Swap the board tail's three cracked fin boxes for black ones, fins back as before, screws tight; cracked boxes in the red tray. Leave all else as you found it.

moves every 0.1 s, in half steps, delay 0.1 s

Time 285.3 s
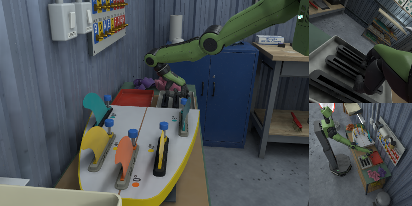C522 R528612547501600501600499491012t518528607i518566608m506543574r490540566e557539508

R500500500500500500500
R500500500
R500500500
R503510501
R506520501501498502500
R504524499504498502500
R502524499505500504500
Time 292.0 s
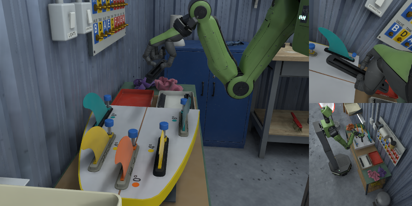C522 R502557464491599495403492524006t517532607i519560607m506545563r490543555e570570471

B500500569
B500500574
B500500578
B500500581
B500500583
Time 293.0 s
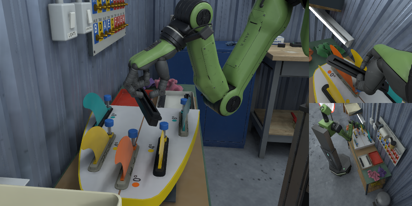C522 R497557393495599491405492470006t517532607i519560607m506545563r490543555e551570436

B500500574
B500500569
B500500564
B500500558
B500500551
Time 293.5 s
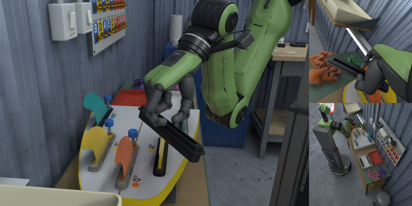C522 R509557359497599490417492445006t517532607i519560607m506545563r490543555e550570416

B500500543
B500500535
B500500528
B500500520
R499500502 B500500511
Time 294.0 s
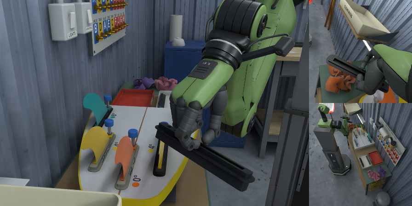C522 R520557342499599490426492433006t517532607i519560607m506545563r490543555e551570404

B498500500
B490500486
B479501470
R504496508 B468501455
R505494510 B459502444
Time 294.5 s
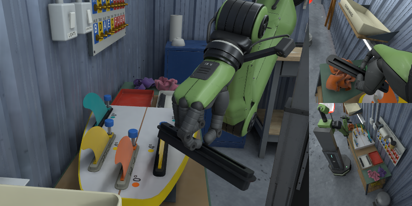C522 R519558347499600490424493435006t517532607i519560607m506545563r490543555e553570410

R503496506 B452503435
B449503429
B448503429
R502500501500500500500 B449503431
B454503437
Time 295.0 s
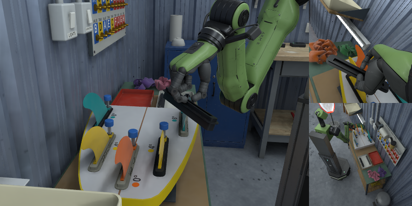C522 R522557401496599491410492457006t517532607i519560607m506545563r490543555e572570455

B461502447
Rt502510495 B470502460
R495502493 B480501474
hold
hold
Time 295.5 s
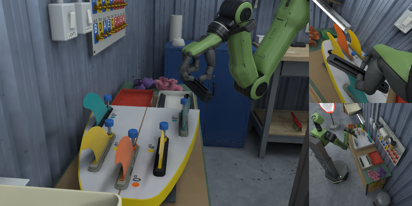C522 R530557431494599491404492472006t518531607i519560607m506545563r490543555e585570473

R495502495
R498500498
hold
hold
hold
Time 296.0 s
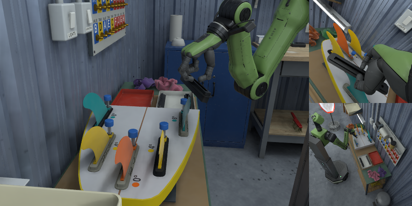C522 R529557431495599491404492472006t518531608i519560607m506545563r490543555e585570473

hold
R483502490497508494500
R468504484493516489500
R454512480494522483500
R448522479495524479500
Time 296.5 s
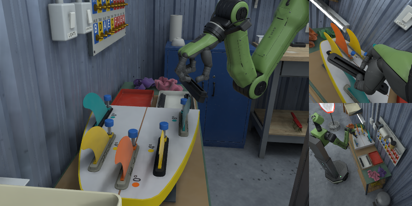C522 R525558428500599488402497479006t518531608i519560607m506545563r490543555e580568470

R448532485497528477500
R450536495499530478500
R456536514501532480500
R460532531502532486500
R458524555505532495500
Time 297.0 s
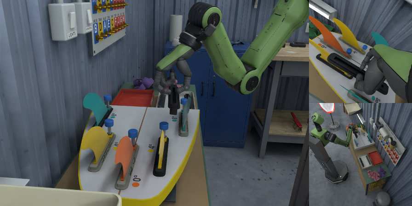C522 R513567427517597485402518507006t518531608i519560607m506545563r490543555e572563469

R460514573510528501500
R473514583518512502500
R485520581526494499500
R495528570529482494500
R501536557527478492500
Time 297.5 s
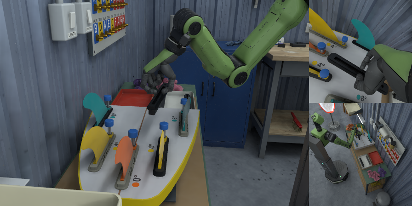C522 R505572445516599495404516521006t518531608i519560607m506545563r490543555e569562481

R503546541519482492500
R502554529513488494500
R502552514506494497500
R501544504
R500526500
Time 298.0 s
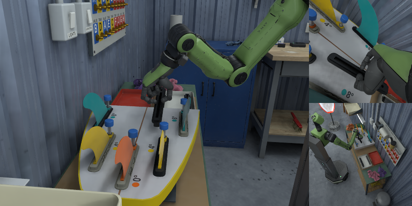C522 R506584456521597513403520510006t518531608i519560607m506545563r490543555e572564487

R500506498500500502500
hold
R500498500500500500500
R500500500
hold
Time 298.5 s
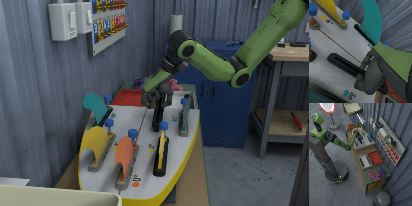C522 R506587456521597513402520510006t518531608i519560607m506545563r490543555e574564488

R500504500
R502508500
R502510500500498498500
R502510500
R500510500
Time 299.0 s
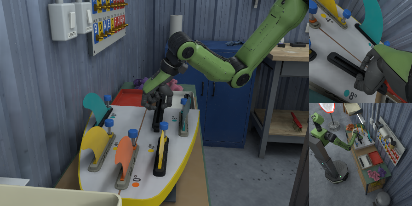C522 R506589456521597513403520510006t518531608i519560607m506545563r490543555e574565488

R500512500
R500510500
R500510500
R500510498
R502510498
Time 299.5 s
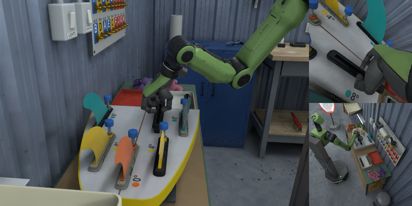C522 R506592456522597513403521509006t518531608i519560607m506545563r490543555e575565488

R502510500
R500510500
hold
R500500500500500500500
hold
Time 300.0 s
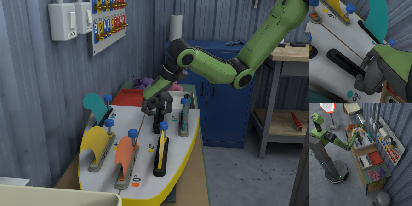C522 R506594456522597513403521509006t518531608i519560606m506545563r490543555e576566488

hold
hold
hold
hold
R500500500t500507496i500495498
Rt500501500i500499500
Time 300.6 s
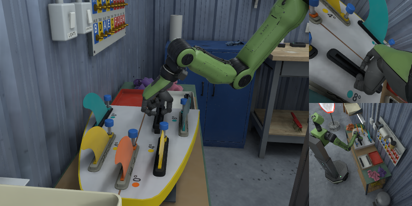C522 R506594456522597513403521509006t518531608i519560606m506545563r490543555e576566488

Rt500499500i500501500
Rt500497500i500503500
Rt500496501i500504500
Rt500498499i500504500m500499504r500498504
Ri499503501m500500506r500499505
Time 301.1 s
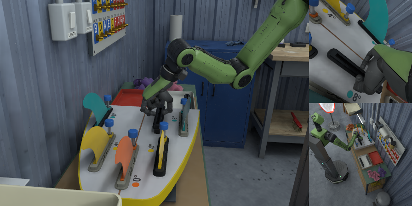C522 R506594456522597513403521509011t518528608i519563606m506544564r490542556e576566488

Rm500500506r500500507
Rm500500506r500499506
Rm500499505r500499505
hold
hold
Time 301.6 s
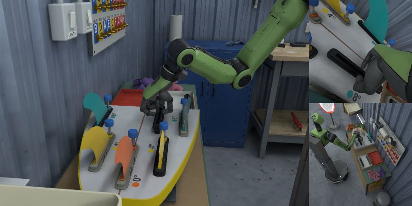C522 R506594456522597513403521509011t518528607i518565607m506543573r490541565e576566489

R500476500500502500500m500500501
R500452500502502500500
R500440500502502500500
R500446500502502498500
R500466500
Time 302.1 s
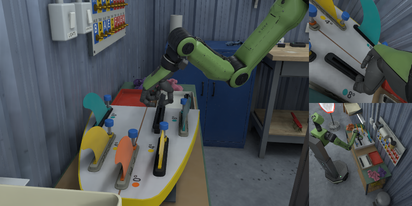C522 R506584456522597513403520511011t518528607i518565608m506543574r490541566e573564488

R500488500
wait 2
Rt499500500
Rt500498504i499504506
Rt500487513i497516515
Rt500473517i497530516
